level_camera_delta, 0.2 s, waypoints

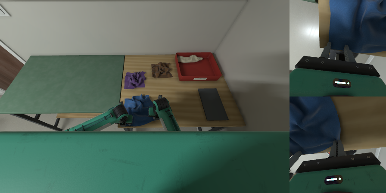R 74 782 277, -8 100 0, 100 8 0, 2. L -135 801 238, 0 100 0, 100 0 0, 42. Base. Head 0 60. Camera 817, 0 87 50, 100 0 0

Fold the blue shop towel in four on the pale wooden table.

R500500500500500500498 L500502501 B500500500 E500500
